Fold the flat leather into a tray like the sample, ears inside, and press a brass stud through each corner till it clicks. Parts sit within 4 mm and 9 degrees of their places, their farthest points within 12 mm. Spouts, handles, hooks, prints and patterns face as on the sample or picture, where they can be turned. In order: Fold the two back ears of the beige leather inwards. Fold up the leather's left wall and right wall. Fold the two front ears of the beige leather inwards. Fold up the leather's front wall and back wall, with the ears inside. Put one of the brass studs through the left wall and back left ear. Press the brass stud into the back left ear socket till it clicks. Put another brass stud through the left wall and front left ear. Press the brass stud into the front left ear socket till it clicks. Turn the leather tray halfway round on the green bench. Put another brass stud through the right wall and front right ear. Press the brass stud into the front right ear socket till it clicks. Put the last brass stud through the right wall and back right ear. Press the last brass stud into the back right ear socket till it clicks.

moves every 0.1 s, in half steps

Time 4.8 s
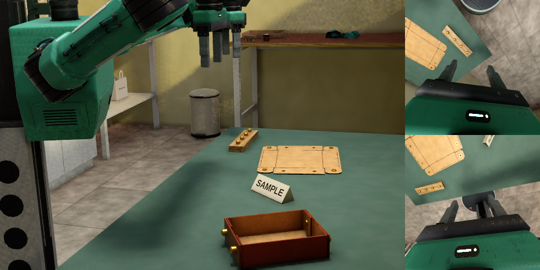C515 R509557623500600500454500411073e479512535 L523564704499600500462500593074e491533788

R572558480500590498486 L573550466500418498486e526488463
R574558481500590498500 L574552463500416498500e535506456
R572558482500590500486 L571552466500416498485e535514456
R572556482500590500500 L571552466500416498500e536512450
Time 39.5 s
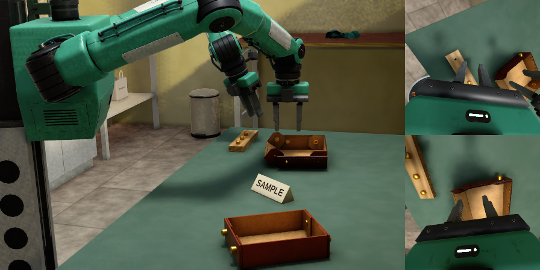C515 R557609658500600500598500482048e507518587 L537607694541591509552485416028e497519772

R452500505 L465530494544528465500e537484415
R464500504 L475538491535524472500e537500417
R472500503500500500503 L483534492524516479500e531510434
L491520495513508488500
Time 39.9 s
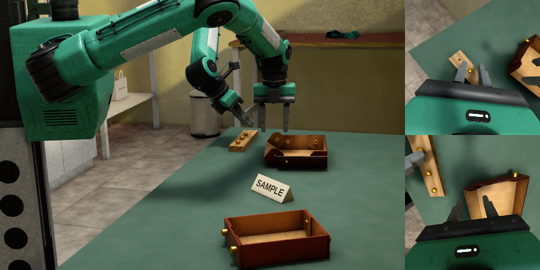C515 R550609659500600500598500482049e506515586 L532613693560577521536498407028e504518756

hold
R498498500
L498498500
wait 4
L498500502
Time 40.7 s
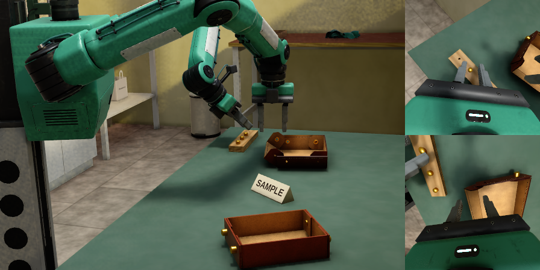C515 R549609659500600500598500482051e506515586 L532615692563574523534500406028e505519754

hold
hold
hold
L498508500500500500497
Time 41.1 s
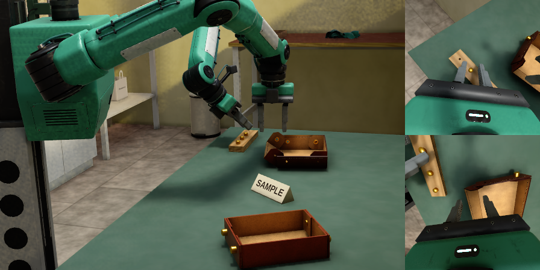C515 R549609659500600500598500482051e506515586 L532615693563574523534500406028e505519755

L498516502
L498520502
L498516500
L498512498
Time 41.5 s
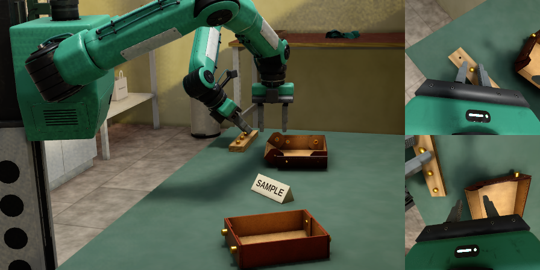C515 R549609659500600500598500482051e506515586 L532619693563574523534500406025e506522754

L498508498e505522507
Le503520510
hold
hold
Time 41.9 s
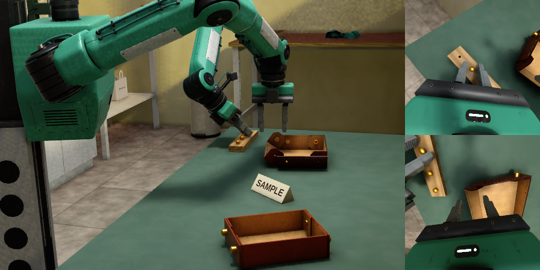C515 R549609660500600500598500482051e506515586 L532620693563574523534500406025e506524755

hold
L498498500500500500475
hold
hold
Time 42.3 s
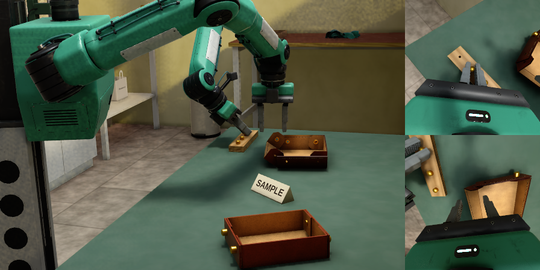C515 R549609659500600500598500482051e506515586 L532620693563574523534500406011e506524755

hold
R498508500500498500500 L498494498
R496524502500496500500 L498484498
R496540502 L500470500
R498548502 L500460500498498502500
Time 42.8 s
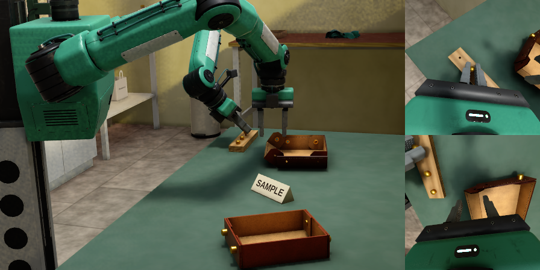C515 R549614660500600500599500484051e507517587 L532617693563574522534500406011e505523756

R500548500 L504452500487490512500
R504542500 L510446501471480525500e465480564
R510526497 L514454500458472535500e461496581
R516502498 L518474498452470538500e468520576
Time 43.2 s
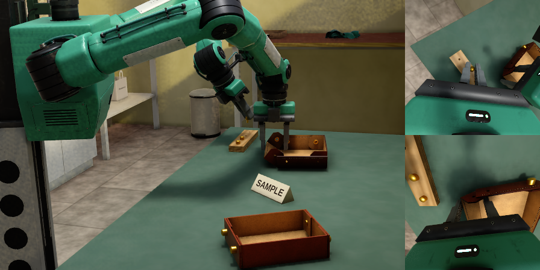C515 R550623660500600500599500484051e509522589 L534607693547587515546490412011e499519768

R518486498500500500491 L521494492454470537500
R518482496 L528500485454470537500
R511486495500500500474 L533502474454470537500
R502492498 L538500465452470538500
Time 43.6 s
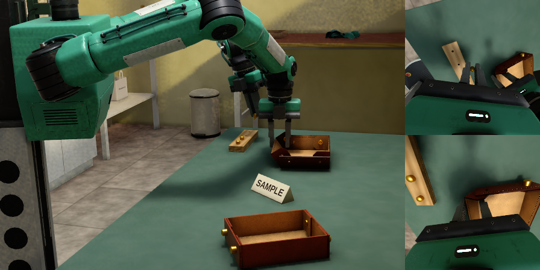C515 R553621659500600500599500484031e509522589 L539606691524597494566480428011e496528778

R498496498502500500491 L540498459454470536500
R496496498 L543498455454468537500
R496494498500500500496 L541498455454470537500
L540500459452470538500
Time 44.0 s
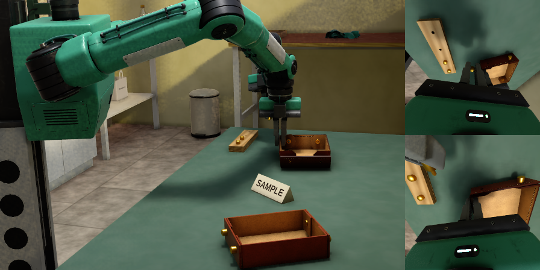C515 R553620659500600500599500484006e509522588 L549606681499592461588482455011e499540779

R498496500500500500494 L536512466454470535500
L536530466456470535500
L531540468461474531500
R498500498 L523540475470480522500
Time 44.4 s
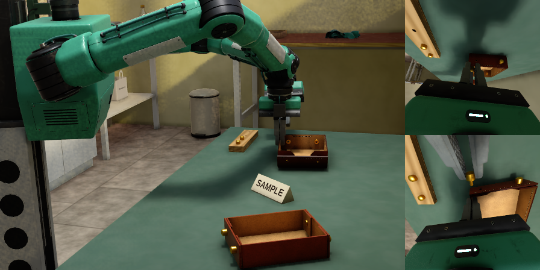C515 R553619659500600500599500484002e509522588 L557611674489573433598496479011e500557778

L515528486481488514500
L505510493
hold
hold
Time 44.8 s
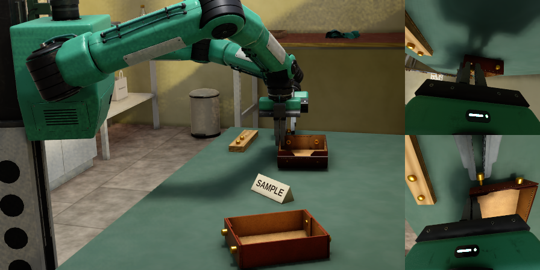C515 R553620659500600500599500484002e509522588 L559615672488567426599500484011e500563777

hold
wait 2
L496498496
hold
hold
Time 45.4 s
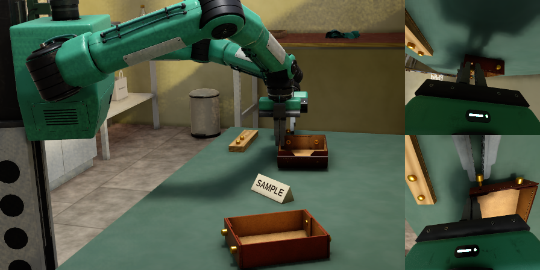C515 R553620659500600500599500484002e509522588 L559615672488567427599500484011e500563777

hold
L498512496
L497528490
L496528484502500500500
L496516482
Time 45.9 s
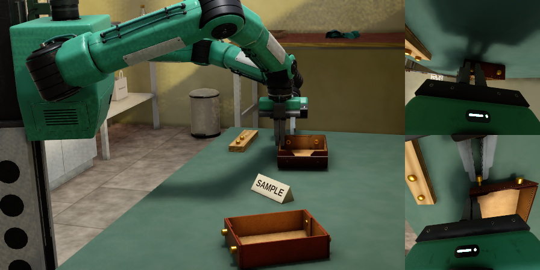C515 R553620659500600500599500484002e509522588 L559620670488567427599501484011e501565776

L496504484
L496500486
L496498486
L496498486
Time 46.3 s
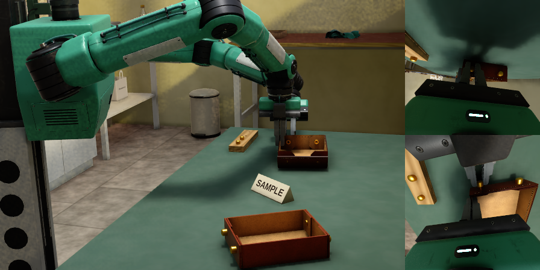C515 R553620659500600500599500484002e509522588 L558620668488568427599501484011e502565774

L494498487
L495498489
hold
hold
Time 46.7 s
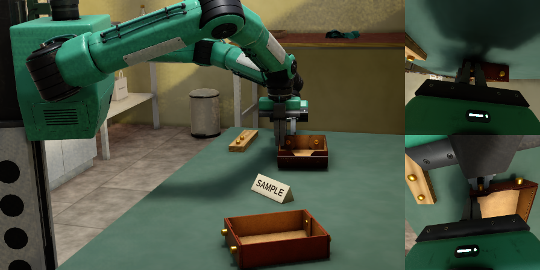C515 R553619659500600500599500484002e509522588 L558621666488568427599500484011e502565773

hold
R498498500500500500535 L496496498500500500510
L496496498500500500508
hold
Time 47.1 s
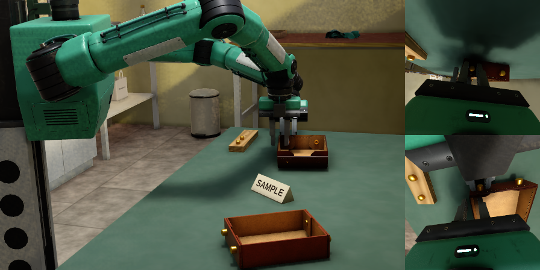C515 R553619659500600500599500484035e509522588 L558620666488568427599500484019e502565773

L498498498
hold
hold
R498500500 L499498506
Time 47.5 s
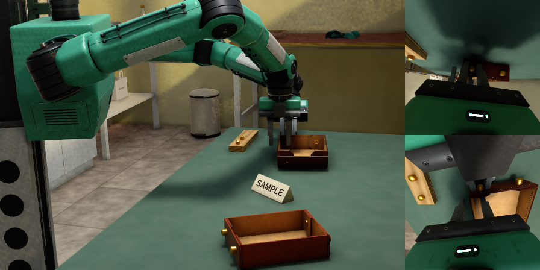C515 R553619659500600500599500484037e509522588 L558620666488568427599500484019e502565773

R498504502 L500498518
R499508506 L501498522
R499510506 L500500514
R500506504
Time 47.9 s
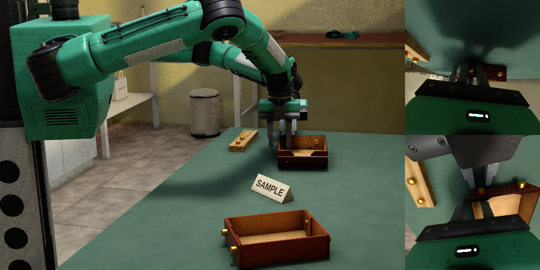C515 R553622661500600500599500484037e510523589 L558621669488568427599500484019e501565775

R500502500 L498498500
hold
L498498500500500500481
hold
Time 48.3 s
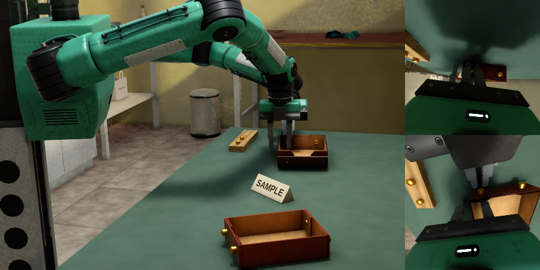C515 R553622661500600500599500484037e510523590 L558621669488568427599500484009e501565775

hold
hold
L498498496
R498498500 L497496492
R498498502 L497496488
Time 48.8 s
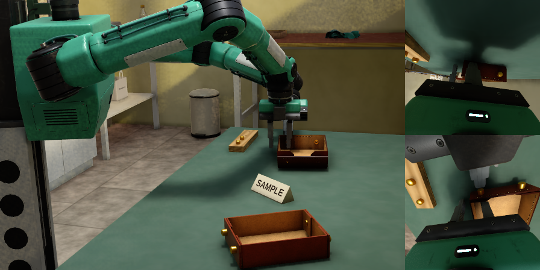C515 R553622661500600500599500484037e510523590 L558621669488567427599501484000e501565775

R499498506502498500500 L497496488
R499498510502496500500 L497498488498500500500
R500498514504496500500 L494498483
R500498518506496497500 L494498479496500500500
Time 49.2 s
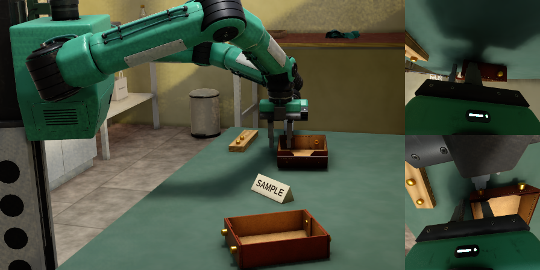C515 R554622661500600500599500485037e510524590 L559620668488567427599501485000e501565775

R501498522506494497500 L491496475
R501498526506492499500 L491498471496502500500
R499496526
L489500471
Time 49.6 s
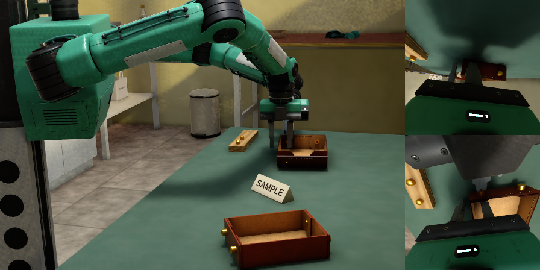C515 R554622661500600500599500486037e510524590 L559620668489567427599500485000e501565775

hold
hold
R496496517504498498500 L490500479498502500500
R495496507500502498500 L491502489500502500500
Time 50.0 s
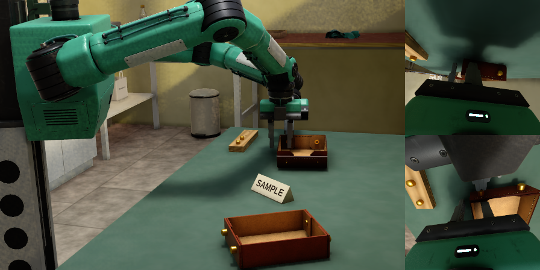C515 R554622661500600500599500485037e510524590 L559620668489567427599500485000e502565775

R494496499 L491502495
R495498494502498500463 L494500503
R497498490 L499496510
R497500490502500500500 L502492518
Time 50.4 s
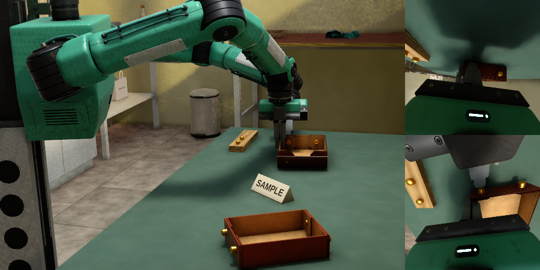C515 R553622660500600500599500484002e510523590 L559620670488567427599500484000e501565775

R499500494 L501484524
R498500496 L497476529502502498513
R495496494502492500500 L489464525511506491500
R489492489502482500500 L482456520520512484519
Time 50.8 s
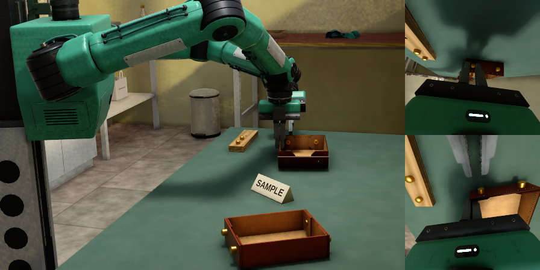C515 R553622660500600500599500487002e510523589 L558615675489571431598497481023e499562779

R482492480502466500500 L475452513526516479500
R473494471500450500500 L473454509526518479503e502432498
R469496459500432500500 L473462509526518479500e502440496
R470498449502418502500e489506443 L471474511528518479500e501448494
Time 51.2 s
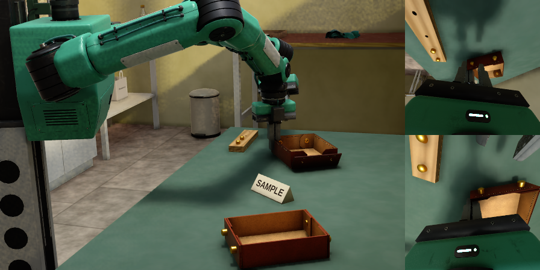C515 R549621654500600500598500520002e508522581 L553607678493583444594488469028e499548780

R477498440502412502500 L469488512528518479500e501456492
R485498435502410500500 L469496512528518479500
R495498436500412500500 L467500514528518479500
R507500437500410500500 L466500518528518477500
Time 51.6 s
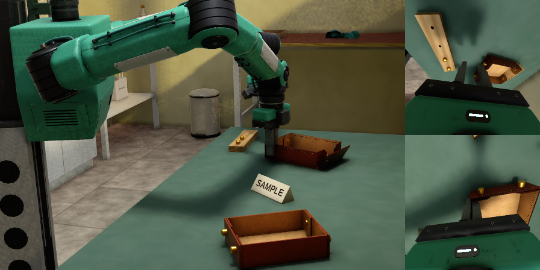C515 R546621641500600500566499575002e505524567 L547606681500593462587481454028e498539780

R517498440500412502500 L464500520528518477500
R526498443500410502500 L463500524528518479500
R536498450500410500500e495522474 L462498522528518479500
R543498455502410500500 L462498522528518479500
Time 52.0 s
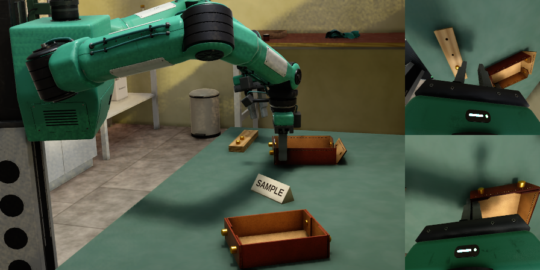C515 R553621628500600500499500600002e502529558 L539606686514597482575478438028e496531779

R550498462500410500500 L462498520528518477500
R555500472500412498500 L464498516528518479500
R560498483500410498500 L467496510528518479500
R562498493500410500500 L470496505528518479500
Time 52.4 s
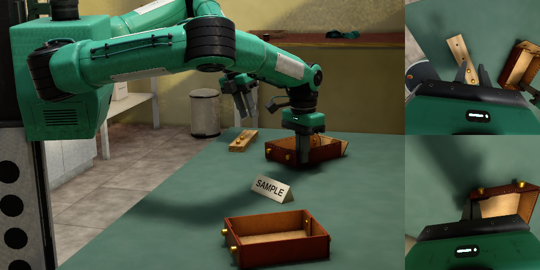C515 R563621623500600500446500584002e503535557 L532606689527596497564480426028e496524776

R561498503500410500500e522526538 L476496499528518477500e513466456
R560498511502412498500e523522546 L479498494528518477500
R550498516502424498500e521524544 L486498487528518479500
R540498518500438498500 L490502483528518479500
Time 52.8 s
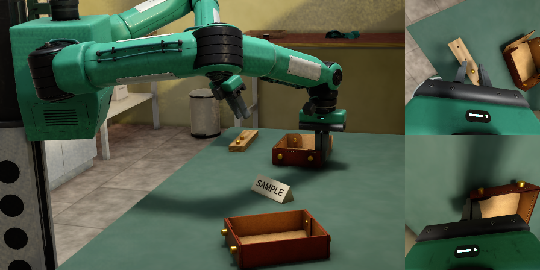C515 R575621624500600500407499538002e508540565 L528606688543590511550486415028e499517766

R524500515500458498500 L494512479526518479500
R513502511500474500500 L494524479524516479500
R505502506500486500500 L496530480522514481500
R500502502500494498514 L498528486518512484500
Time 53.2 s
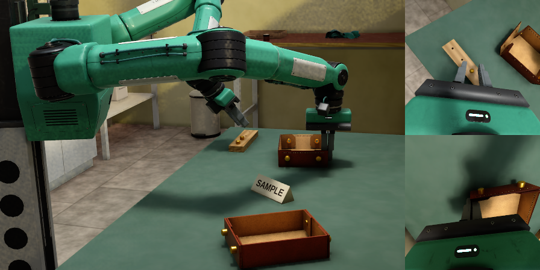C515 R579622627500600501401500516002e509543569 L528612683559578521537497407028e505517750

R496498498 L499522490513508488500
R496492500 L497516492507506493500e510508467
R498474500
R498458500
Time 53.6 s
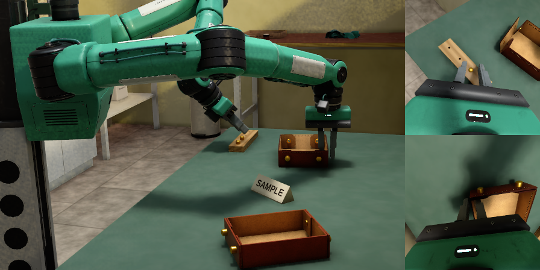C515 R579620627500600500401500516016e509541568 L528615682563575522534500406028e507518743

R498442500 L498498500500500500500
R498440500 L498498500
R498460500
hold
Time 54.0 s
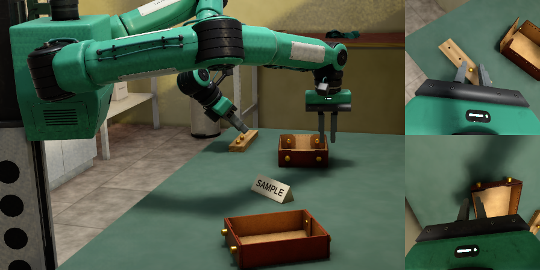C515 R579610627501600500401501516016e508537568 L528615682563575522534500406028e508518743

hold
hold
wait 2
R496496502 L498500502
hold
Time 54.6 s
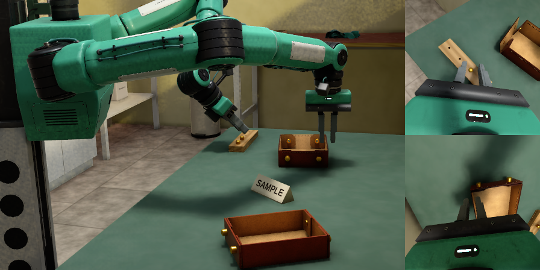C515 R579610627500600500401500516016e508536568 L528615682563575522534500406028e507518743

R498498502
L498498502
hold
hold
R499496510500536500500 L498502500
